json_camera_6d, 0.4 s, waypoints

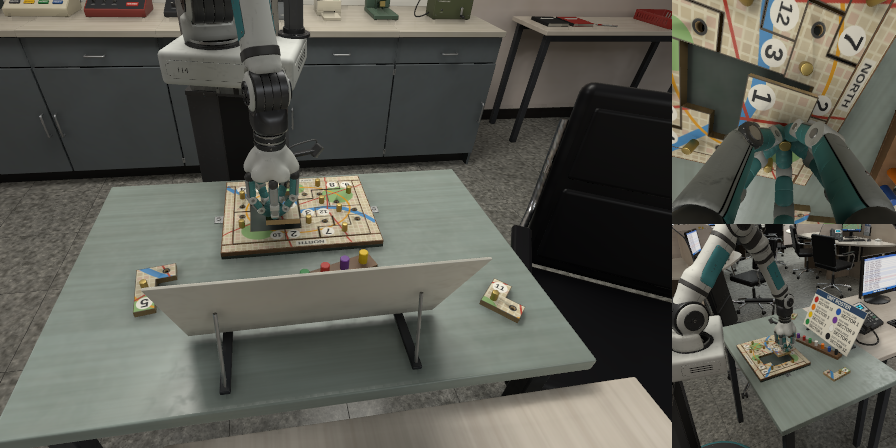R -130 -32 853, -4 79 62, -44 54 -72, 8, tips 0 -9 147, 10 -3 147, 8 10 146, -8 11 146, -10 -3 146. Base. Camera 568, 4 -79 -62
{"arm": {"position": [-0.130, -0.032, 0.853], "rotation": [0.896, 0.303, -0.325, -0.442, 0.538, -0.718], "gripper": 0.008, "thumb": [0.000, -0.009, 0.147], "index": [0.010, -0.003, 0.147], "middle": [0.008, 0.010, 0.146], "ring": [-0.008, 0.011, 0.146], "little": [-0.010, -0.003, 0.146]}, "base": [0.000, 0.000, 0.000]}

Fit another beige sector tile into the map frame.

{"arm": {"position": [-0.129, -0.026, 0.858], "rotation": [0.896, 0.301, -0.327, -0.443, 0.541, -0.715], "gripper": 0.000, "thumb": [0.000, 0.006, 0.137], "index": [-0.011, 0.004, 0.132], "middle": [-0.005, -0.007, 0.132], "ring": [0.006, -0.005, 0.132], "little": [0.010, 0.004, 0.132]}, "base": [-0.001, -0.001, 0.000]}
